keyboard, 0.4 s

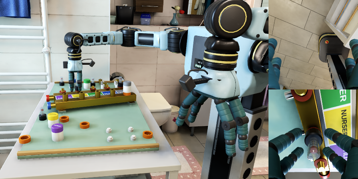R -265 349 1079, 1 100 0, 17 0 -99, 34, tips 19 -25 131, 19 26 131, -19 25 131, -19 -25 131. L 161 225 433, 0 100 0, -54 0 84, 112, tips 19 66 131, 19 -66 131, -19 -66 131, -19 66 131. Base. Camera 432, 1 31 95, 100 -4 0

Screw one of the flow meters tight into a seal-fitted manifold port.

R> a5 s1
